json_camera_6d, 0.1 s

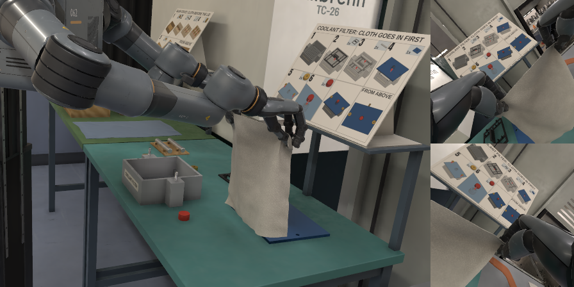R 170 -9 1048, 33 83 45, 85 -47 24, 0, tips 14 42 123, 24 50 125, 6 52 125, -13 47 121. L 51 -70 1210, 27 89 36, -93 34 -15, 0, tips 16 -40 124, 24 -50 125, 6 -46 124, -13 -48 121. Base. Camera 1366, 10 -96 -28
{"right": {"position": [0.170, -0.009, 1.048], "rotation": [-0.410, -0.298, 0.862, 0.849, -0.469, 0.242], "gripper": 0.000, "thumb": [0.014, 0.042, 0.123], "index": [0.024, 0.050, 0.125], "middle": [0.006, 0.052, 0.125], "ring": [-0.013, 0.047, 0.121]}, "left": {"position": [0.051, -0.070, 1.210], "rotation": [0.257, 0.290, -0.922, -0.927, 0.344, -0.151], "gripper": 0.000, "thumb": [0.016, -0.040, 0.124], "index": [0.024, -0.050, 0.125], "middle": [0.006, -0.046, 0.124], "ring": [-0.013, -0.048, 0.121]}, "base": [0.000, 0.000, 0.000]}

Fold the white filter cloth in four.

{"right": {"position": [0.169, -0.010, 1.049], "rotation": [-0.411, -0.294, 0.863, 0.847, -0.475, 0.241], "gripper": 0.001, "thumb": [0.022, 0.076, 0.105], "index": [0.022, 0.028, 0.114], "middle": [0.006, 0.039, 0.118], "ring": [-0.012, 0.047, 0.121]}, "left": {"position": [0.051, -0.070, 1.210], "rotation": [0.258, 0.291, -0.921, -0.926, 0.345, -0.151], "gripper": 0.000, "thumb": [0.022, -0.075, 0.105], "index": [0.022, -0.028, 0.114], "middle": [0.006, -0.037, 0.118], "ring": [-0.013, -0.047, 0.121]}, "base": [0.000, 0.000, 0.000]}
